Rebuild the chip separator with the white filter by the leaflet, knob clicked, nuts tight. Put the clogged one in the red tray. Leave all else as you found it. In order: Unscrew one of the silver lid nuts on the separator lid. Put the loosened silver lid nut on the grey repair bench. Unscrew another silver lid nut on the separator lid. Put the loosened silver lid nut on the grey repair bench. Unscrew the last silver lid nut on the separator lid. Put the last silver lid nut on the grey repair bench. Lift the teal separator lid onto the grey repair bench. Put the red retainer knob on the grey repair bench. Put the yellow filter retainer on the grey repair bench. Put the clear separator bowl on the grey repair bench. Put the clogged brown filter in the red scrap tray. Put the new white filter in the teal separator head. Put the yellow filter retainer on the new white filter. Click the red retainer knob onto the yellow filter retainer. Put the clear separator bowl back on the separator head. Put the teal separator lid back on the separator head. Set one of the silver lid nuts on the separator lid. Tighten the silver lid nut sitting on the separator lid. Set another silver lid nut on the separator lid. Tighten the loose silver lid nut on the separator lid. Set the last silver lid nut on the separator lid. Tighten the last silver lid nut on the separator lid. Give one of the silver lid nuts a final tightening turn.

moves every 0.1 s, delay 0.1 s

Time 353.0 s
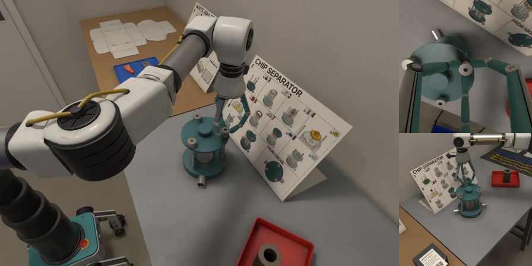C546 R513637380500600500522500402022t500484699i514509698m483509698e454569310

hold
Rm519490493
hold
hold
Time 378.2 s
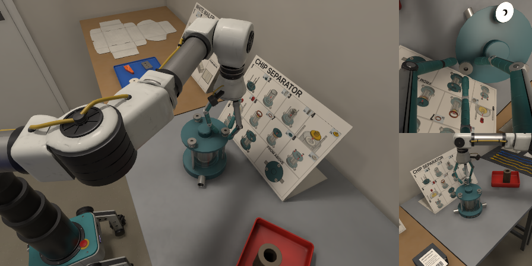C546 R513637380500600500440500580039t500474699i522513700m477513699e454571309

R498499500500418499500
R499498500500418500500e500499503
R499498500499418500500
R498498501500422500500
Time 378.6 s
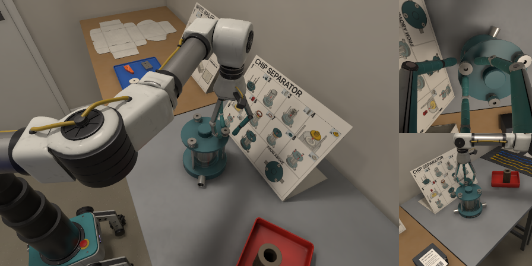C546 R513637380500600500400500494039t500474699i522513700m477513699e454571309

R498499501500443499500
R498499501500467499500
hold
R498499500500495500500
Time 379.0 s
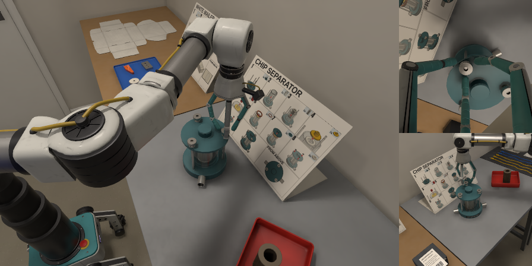C546 R513637380500600500410500457039t500474699i522513700m477513699e454572309

hold
hold
hold
Rt500502500i497498500m502499500
Rt500505500i495497500m504498500
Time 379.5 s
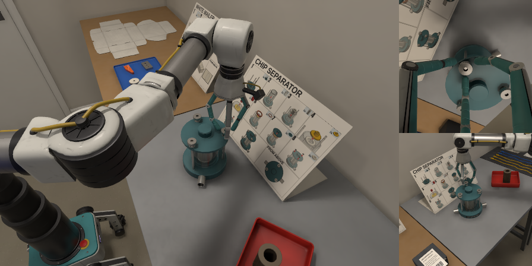C546 R513637380500600500411500455038t500474699i522513700m478512699e454572309

Ri495497500m504498500
Rt500505500i495497500m504498500
Rt500504500m504498500
Rt500504499i494496498m505497499
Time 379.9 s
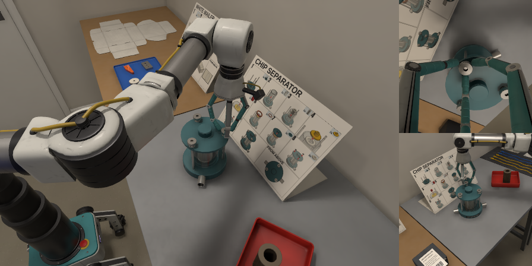C546 R513637380500600500410500455026t500481699i517509700m483510700e454572309

Rt500509497i486492495m513493496
Rt500512496i482490493m516491494
R498498501500504500500t500512496m516491494
R498498501500523500500i482490493m516491493
R498498501500546500500e500497502
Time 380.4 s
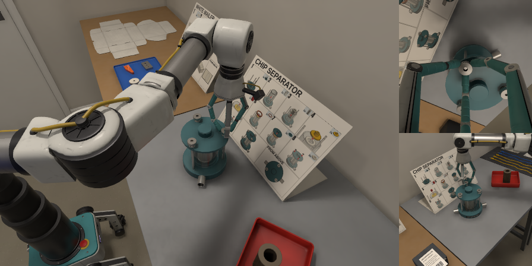C546 R513638380500600500408500461022t500483699i515508699m485510699e454572309

R498498500500563500500m516490494
R499498500500572500500t500512496i480491492m515488494
R499498500500575500500e500499501
R499498501500577500500t500513496i479492492m516487493
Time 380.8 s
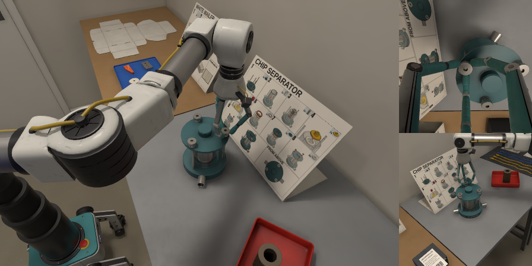C546 R513638380500600500405500530022t500483698i516508699m485510699e454571309

R499498501500577500500i479491492
R499498501500578500500t500515495i476489491m519485492e500499502
R499498501500578500500i475489490m520484491
R499498501500578500500t500516495
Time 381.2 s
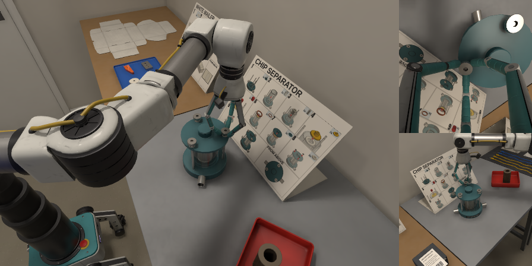C546 R513638380500600500458500591022t500483698i516508699m485510699e454571309

R499498501500577500500e500497502
R499498501500577500500t500516494
R499498501500577500500
R499498501500577500500e500498502
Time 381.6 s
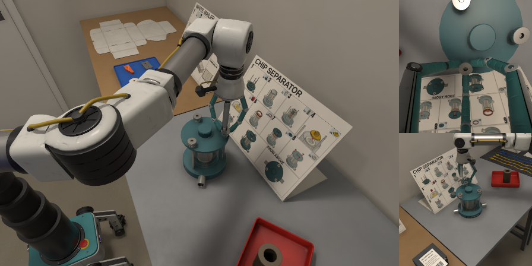C546 R513638380500600500548500587022t500482698i515508699m485509699e454570309

R499498500500577500500
R499498500499577500500e499496502
R499498500499578500500
R499498500500578500500
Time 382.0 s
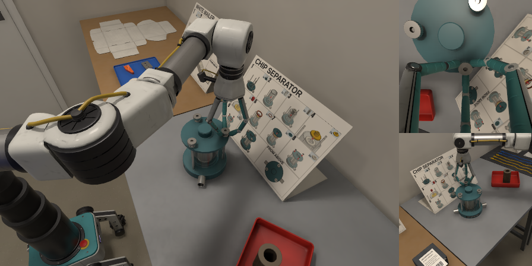C546 R513638380500600500597500523022t500483698i515507699m485509699e454569309

R499498500500578499500e500497501
R499498500500577499500
R499498500500577500500i475491490m519484491
R499498500500574500500
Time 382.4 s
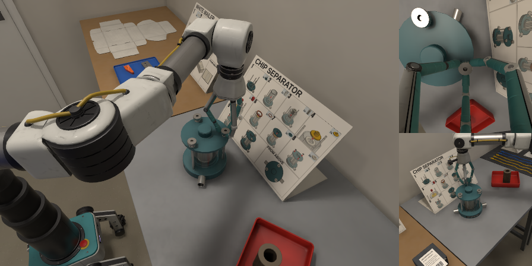C546 R513638380500600500588500453022t500482698i515507699m485509699e454568309

R499498500500555500500
Ri474493491m519483491
hold
hold
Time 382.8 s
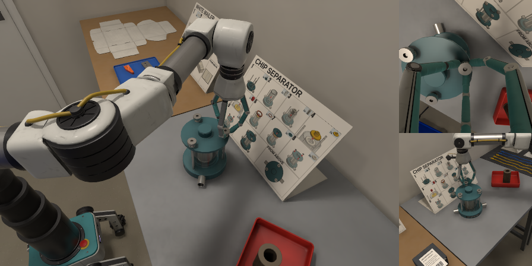C546 R513638380500600500557500418021t500482698i515506699m485510699e454568309

Ri474494491m518481491
hold
Rt500512496i481495493m514486493
Rt500504499i493499498m505495498
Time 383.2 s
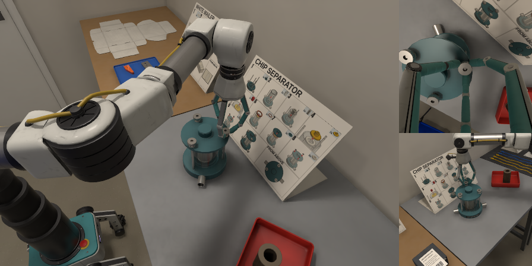C546 R513638380500600500556500417022t500482698i515506699m485510699e454568309

Rt500499500i501500500m500501500
Rt500499500i501501500m499501500
Rt500499500i501501500m498501500
Rt500498500i501502500m498501500
Rt500497500i502502500m497501500
hold
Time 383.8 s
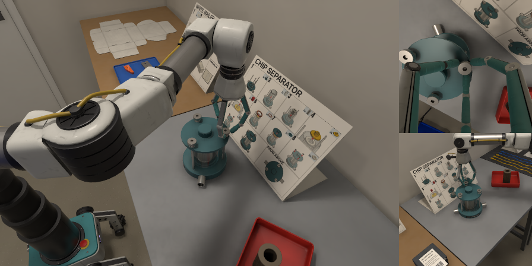C546 R513638380500600500556500417030t500478699i518509699m481512699e454568309

Ri504503500m498501500
Ri503503500m498500500
R498497501t500499501
R498490501
R497482501500498500500i500501500e498487503
